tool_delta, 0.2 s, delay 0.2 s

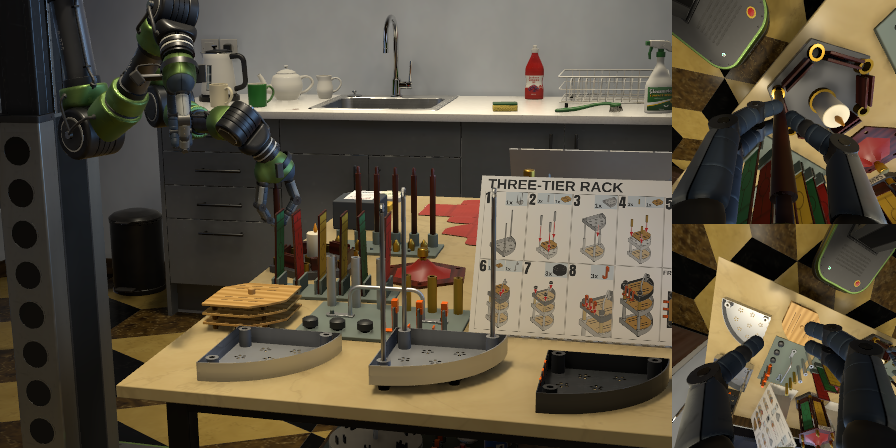R -276 279 1880, 0 100 0, -22 0 98, 45, tips 0 -31 145, 12 31 147, -12 31 147. L -137 522 2310, 6 100 2, 93 -6 37, 2, tips 0 9 144, 12 -10 145, -12 -10 146. Base. Camera 639, -1 22 97, 100 2 0

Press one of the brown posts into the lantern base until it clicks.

R500500500500500500501t500500500i500500499m500500499 L500499514500500500498t500492496i500506497m500508497 B500500500
